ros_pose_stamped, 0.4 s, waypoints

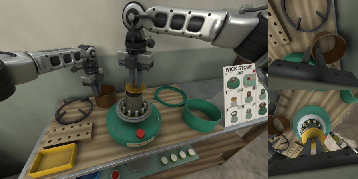R 454 -75 246, 0 0 -100, -59 -81 0, 15. L 591 108 125, 0 0 -100, 90 -43 0, 20. Base. Camera 127 -14 453, 81 -14 -58, -17 -99 0
right_pose: {position: {x: 0.4540, y: -0.0746, z: 0.2464}, orientation: {x: 0.951, y: -0.309, z: -0.001, w: 0.001}}
right_gripper: {position: 0.0149}
left_pose: {position: {x: 0.5914, y: 0.1081, z: 0.1252}, orientation: {x: 0.846, y: 0.534, z: 0.000, w: 0.002}}
left_gripper: {position: 0.0196}
base: {forward: 0.0000, left: 0.0000, turn_left: 0.000}

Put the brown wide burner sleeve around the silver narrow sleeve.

right_pose: {position: {x: 0.4580, y: -0.0673, z: 0.2441}, orientation: {x: 0.951, y: -0.309, z: 0.001, w: -0.002}}
right_gripper: {position: 0.0084}
left_pose: {position: {x: 0.5912, y: 0.1078, z: 0.1253}, orientation: {x: 0.846, y: 0.534, z: 0.000, w: 0.002}}
base: {forward: -0.0001, left: 0.0000, turn_left: 0.000}
